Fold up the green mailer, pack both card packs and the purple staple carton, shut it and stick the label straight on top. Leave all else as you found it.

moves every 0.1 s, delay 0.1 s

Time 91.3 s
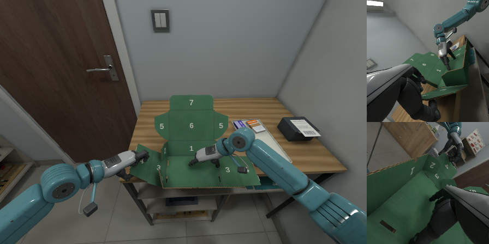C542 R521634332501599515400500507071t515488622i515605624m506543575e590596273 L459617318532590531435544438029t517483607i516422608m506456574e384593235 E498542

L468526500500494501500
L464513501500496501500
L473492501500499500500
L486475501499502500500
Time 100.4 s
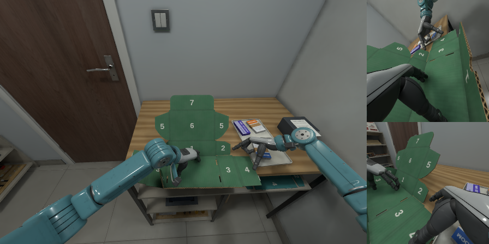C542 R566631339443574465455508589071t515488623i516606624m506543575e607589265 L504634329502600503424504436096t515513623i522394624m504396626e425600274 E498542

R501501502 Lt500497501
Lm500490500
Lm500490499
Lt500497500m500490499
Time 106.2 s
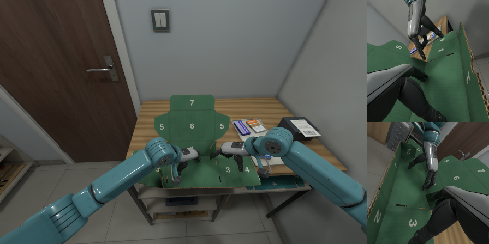C542 R543626330504600506417500556071t515488623i515604624m506543575e608589263 L505634329502600503423503436096t515510622i522394624m504395626e425599275 E498542

R493505506
R502501501499501501500i500503499 Lm500500501
R513497495493504505500 Lt502497500
R520494492489506507500
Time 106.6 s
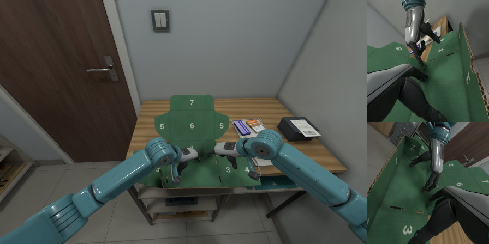C542 R539628333509599514415500552071t515488623i516605624m506543575e606591264 L505634329502600503423503436096t515510623i522394624m504395626e425599275 E498542

R522495493487508509500 Lm499500501
R522497495487509509500 Lt502498501m499500501
R522499499488510510500i499499500
R521499502489510510500
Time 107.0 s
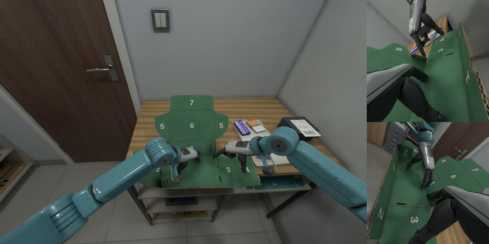C542 R548625329497600497421500561072t515488623i516607623m506543575e612587261 L504634329502600502423503436096t515510622i522394624m504394625e425599275 E498542

R520498506489511510500 Lm499499501
R518496509490511509500
R516496511491510508500
R513496510493508506500 Lm499498501
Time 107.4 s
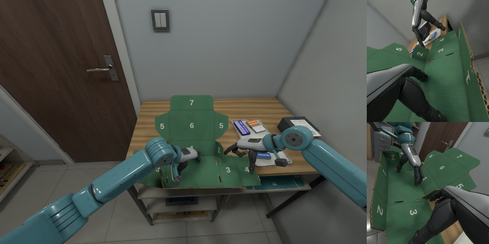C542 R555624330481597484432499573071t515488623i515606623m506543575e614585258 L504634329502600502423503436096t515510623i522394624m504395625e425599275 E498542

hold
R502500502499501501500
hold
Lm499497500
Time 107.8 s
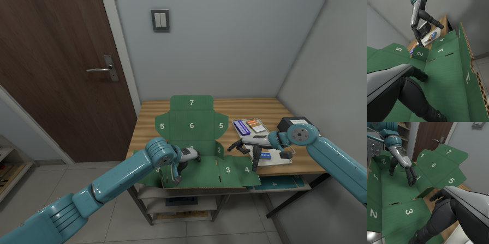C542 R558622332474594479437500578071t515488623i515606623m506543575e615585259 L504634329502600502423503436096t515510623i522394624m504395625e425599275 E498542

hold
hold
Lt503498500m499497501
R499501501
Lm499497501
Lm499497501
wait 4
Lm499496501
hold
hold
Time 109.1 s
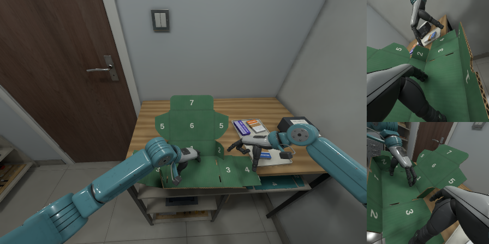C542 R558622332475594479437500578071t515488623i515606623m506543575e615585259 L504634329501600502423503436096t516509622i522394624m504394625e425599275 E498542

Lm499496500
hold
hold
hold
hold
hold
hold
Lm498496500
hold
hold
hold
hold
hold
hold
Lm499495500
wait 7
R506502491504495497500
R511503481508490494500
R515503474510487492500 Lm498495501
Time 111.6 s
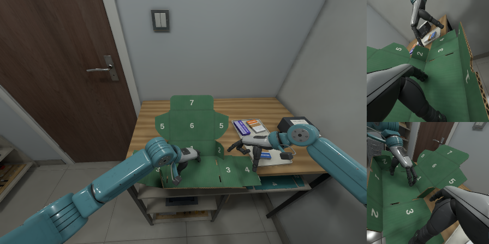C542 R559622330476595481435499576071t515488623i515606623m506543575e616584257 L504634329501600502423502436096t516509622i522394624m504394625e425599275 E498542

R515503473510486492500
R516503472510486492500
R516504472510486492500
R516504472510485492500 Lm498495500
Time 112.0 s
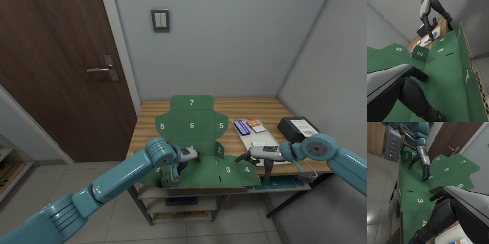C542 R566623319491599493421497562071t515488623i515606623m506543575e624577247 L504634329502600503423503436096t516509622i522394624m504394626e425599275 E498542

R515505472509486492500e517467477
R513508470508488494500e516459481
R510513468507491495500e516439494
R498517470504494497500e509458501
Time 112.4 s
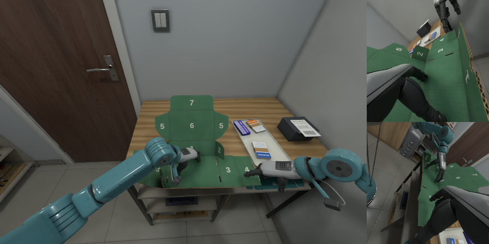C542 R572625307502600506411499545071t515488623i515606623m506543575e631562237 L504634329502600503423503436096t515509622i522394624m504394626e425599275 E498542

R484520475e500501495
R479516492499499500500e492541490 Lm499495499
R479507513498499500500
R482498529497496501500
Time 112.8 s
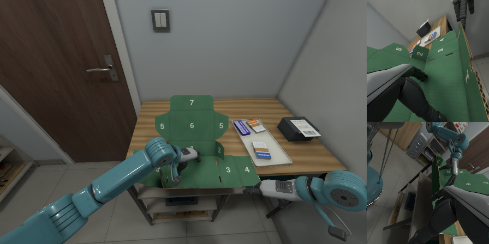C542 R568632297504599510408500540071t515488623i515606623m506543575e632559235 L504634329501600502423503436096t515509622i522394624m504393625e425599275 E498542

R485491536496494502500 Lt503499500
R482489536495492502500
R474490532495492502500i500501500
R466493522495491502500 Lm499497501
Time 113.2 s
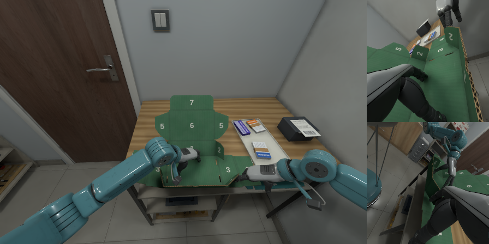C542 R561630310502600505405500532071t515488623i515605624m506543575e624578244 L504634329501600502423502436096t516509622i522394624m504393625e425599275 E498542

R461497511495491501500
R464502501495492501500i500502499
R472506494496494501500i500503499
R484506493497496501500
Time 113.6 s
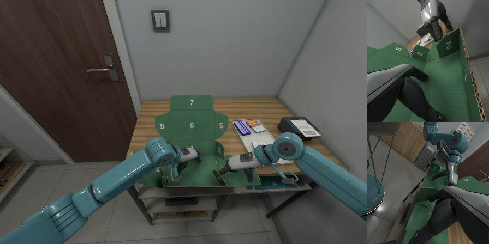C542 R546628315500600498402501520070t515488623i515604624m506543575e613587258 L504634329501600502423502436096t516509622i522394624m504393625e425599275 E498542

Ri501502499
R505500503500501500500 Lm499497501
R515497508502504500500
R526496508504506499500i500499500 Lm499498501
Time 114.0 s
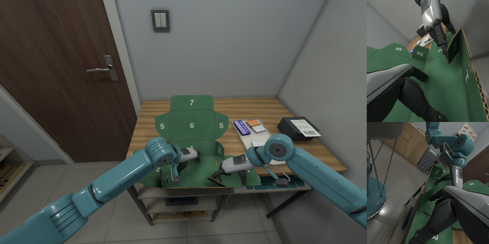C542 R542629313500600495401500517072t515488623i515606623m506543575e611589259 L504634329501600502423502436096t516509622i522394624m504393625e425599275 E498542

R534497504504507499500i500497501
R536496497504507499500i500497501
R533493490504506499500i500500501
R525492487503504499500
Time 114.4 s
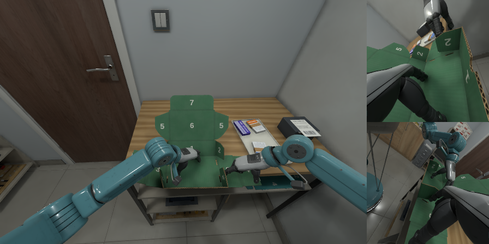C542 R555627314501600501404500526071t515488623i516604624m506543575e619582252 L504634329501600502423503436096t516509622i522394624m504393625e425599275 E498542

R517493489502503500500
R509496493
R504499498
hold
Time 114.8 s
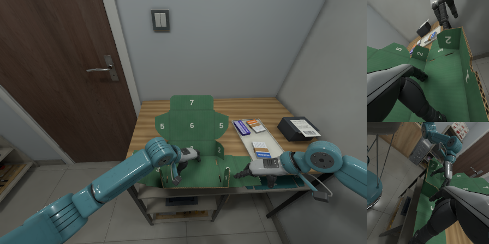C542 R562624309501600505405500531071t515488623i515605624m506543575e626573244 L504634329501600502423503436096t516509622i522394624m504393625e425599275 E498542

hold
Ri500501500 Lm498498500
hold
Lm498499500
hold
Lm499499501
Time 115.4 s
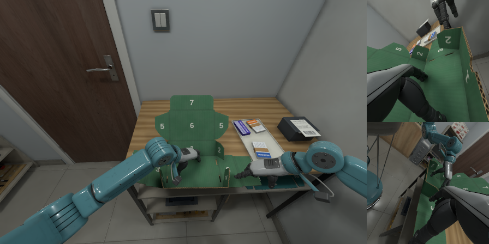C542 R563624309501600505405500531071t515488623i515605624m506543575e626573244 L504634329501600502423502436096t516510622i522394624m504393625e425599275 E498542

hold
hold
Lm499499502
hold
Lt504498501
hold
Lt504498500m499499501
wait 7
Lm499500501
hold
hold
Lm499500500
hold
hold
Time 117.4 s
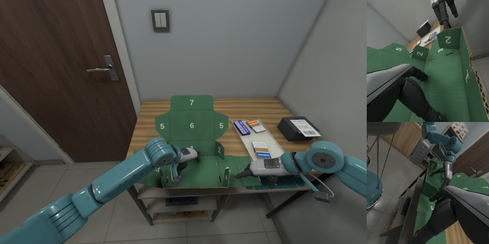C542 R563624309501600505405500531071t515488623i515605624m506543575e626573244 L504634329501600502423503436096t516510622i522394624m504393625e425599275 E498542

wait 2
Lm499501502
R502501501501503501500t500504501i500494501
R505503501503509506500t500510501i500489501
R507505502505513509500t500511501i500488501
